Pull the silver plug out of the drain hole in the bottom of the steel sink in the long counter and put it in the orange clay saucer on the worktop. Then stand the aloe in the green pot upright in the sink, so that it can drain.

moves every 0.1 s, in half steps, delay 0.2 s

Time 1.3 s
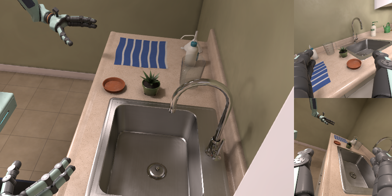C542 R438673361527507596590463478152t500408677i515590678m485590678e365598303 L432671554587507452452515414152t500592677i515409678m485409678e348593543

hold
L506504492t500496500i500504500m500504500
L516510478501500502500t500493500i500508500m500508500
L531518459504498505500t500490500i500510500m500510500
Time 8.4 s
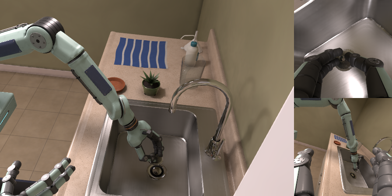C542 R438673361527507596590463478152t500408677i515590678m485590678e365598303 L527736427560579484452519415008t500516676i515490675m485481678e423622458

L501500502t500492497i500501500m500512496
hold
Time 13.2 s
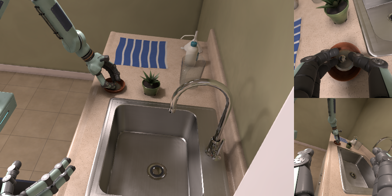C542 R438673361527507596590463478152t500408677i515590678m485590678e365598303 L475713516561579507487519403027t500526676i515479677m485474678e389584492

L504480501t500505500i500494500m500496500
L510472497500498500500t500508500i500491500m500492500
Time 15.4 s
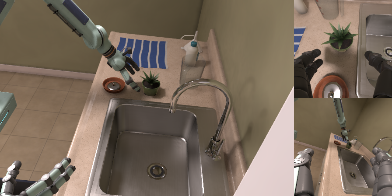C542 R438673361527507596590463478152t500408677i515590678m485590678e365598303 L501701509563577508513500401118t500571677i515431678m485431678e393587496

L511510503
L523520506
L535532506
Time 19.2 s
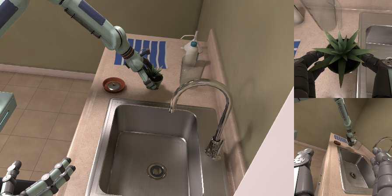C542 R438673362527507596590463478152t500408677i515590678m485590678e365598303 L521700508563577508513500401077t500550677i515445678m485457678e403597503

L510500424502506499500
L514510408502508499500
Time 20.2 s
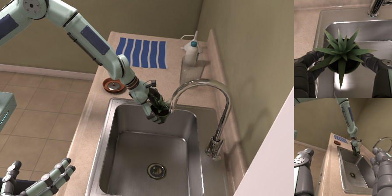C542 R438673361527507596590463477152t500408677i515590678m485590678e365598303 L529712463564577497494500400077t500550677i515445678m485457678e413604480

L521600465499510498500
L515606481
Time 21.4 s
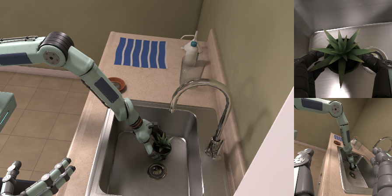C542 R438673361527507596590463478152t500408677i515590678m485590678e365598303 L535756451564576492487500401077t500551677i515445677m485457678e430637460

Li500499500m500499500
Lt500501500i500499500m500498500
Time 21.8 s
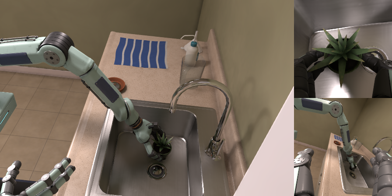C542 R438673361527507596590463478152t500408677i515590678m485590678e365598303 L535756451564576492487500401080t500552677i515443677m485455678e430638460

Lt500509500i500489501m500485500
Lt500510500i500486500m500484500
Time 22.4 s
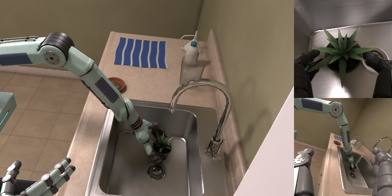C542 R438673361527507596590463478152t500408677i515590678m485590678e365598303 L535757451564577492487500401110t500565677i515427678m485437678e430638460

L482482501i500502500
L480480502i500503500e488474487
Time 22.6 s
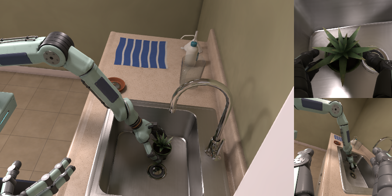C542 R438673361527507596590463478152t500408677i515590678m485590678e365598303 L534756451564577492487500401111t500565677i515426678m485436678e430638460

L471470502i500503500e481460485
L463458501i500503500e474448485
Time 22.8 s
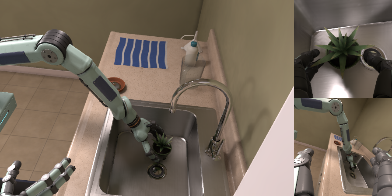C542 R438673361527507596590463478152t500408677i515590678m485590678e365598303 L533754451564576492487500401114t500568677i515427678m485434678e429635459

L456438501i500503500e465432488
L451426498t500503500i500500501m500497500e456420492
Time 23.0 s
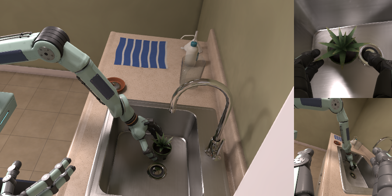C542 R438673362527507596590463478152t500408677i515590678m485590678e365598303 L529750452564576492487500401114t500568677i515429678m485434678e427631457

L451414496t500506500i500496500m500493500e450414501
L453410496t500508500i500493500m500491500e447414510
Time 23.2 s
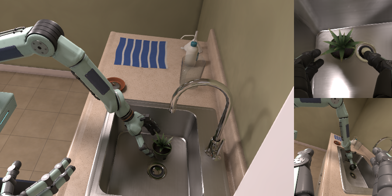C542 R438673361527507596590463478152t500408677i515590678m485590678e365598303 L524744452564576492487500401113t500568677i515431678m485434678e424625456

L456406494i500495500e446418521
L460404491e444420528
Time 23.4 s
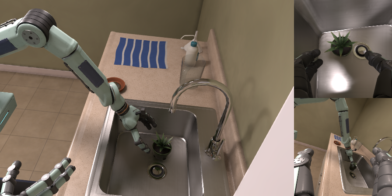C542 R438673361527507596590463478152t500408677i515590678m485590678e365598303 L520737451564576492487500401118t500571677i515429678m485431679e418616455

L462406491e441426534
L464408492e441432539
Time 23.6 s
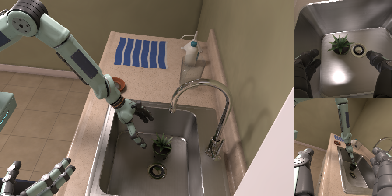C542 R438673361527507596590463478152t500408677i515590678m485590678e365598303 L514724451564576492487500401129t500576677i515425678m485425679e413607456

L469416493
L475428493
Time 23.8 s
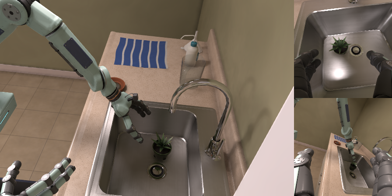C542 R438673361527507596590463478152t500408677i515590678m485590678e365598303 L510715450564576492487500401130t500576677i515424678m485424679e406599459

L482446495
L487462498e478478530
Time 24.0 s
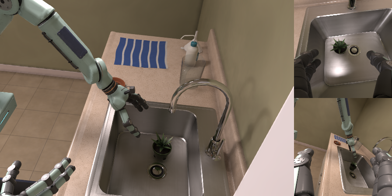C542 R438673362527507596590463478152t500408677i515590678m485590678e365598303 L507706449564576492487500401130t500577677i515424678m485424679e400592463

L492480500e489488524
Le496494516
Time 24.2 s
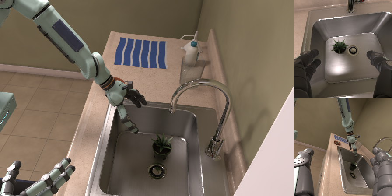C542 R438673361527507596590463478152t500408677i515590678m485590678e365598303 L505701448564576492487500401130t500577677i515424678m485424679e396589465

L500496500
hold
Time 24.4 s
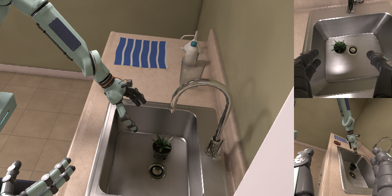C542 R438673361527507596590463478152t500408677i515590678m485590678e365598303 L505699449564576492487500401130t500577677i515424678m485424679e395587467

hold
hold
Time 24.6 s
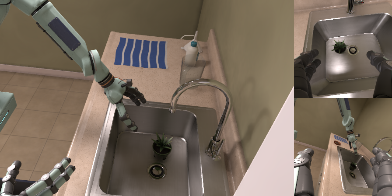C542 R438673362527507596590463478152t500408677i515590678m485590678e365598303 L505699449564577492487500401130t500577677i515424678m485424679e395587468

hold
hold
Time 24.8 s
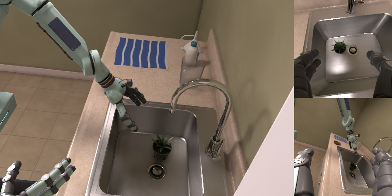C542 R438673361527507596590463478152t500408677i515590678m485590678e365598303 L505699449564577492487500401130t500577677i515424678m485424679e395587468

hold
hold
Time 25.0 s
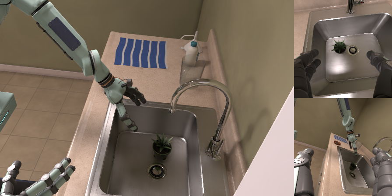C542 R438673361527507596590463478152t500408677i515590678m485590678e365598303 L505699449564577492487500401130t500577677i515424678m485424679e395587468

hold
hold
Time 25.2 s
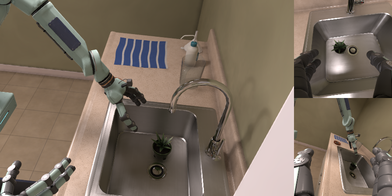C542 R438673361527507596590463478152t500408677i515590678m485590678e365598303 L505699449564577492487500401130t500577677i515424678m485424679e395587468

hold
hold
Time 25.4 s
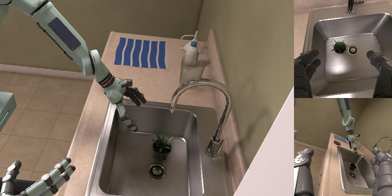C542 R438673361527507596590463478152t500408677i515590678m485590678e365598303 L505699449564577492487500401130t500577677i515424678m485424679e395587468

done
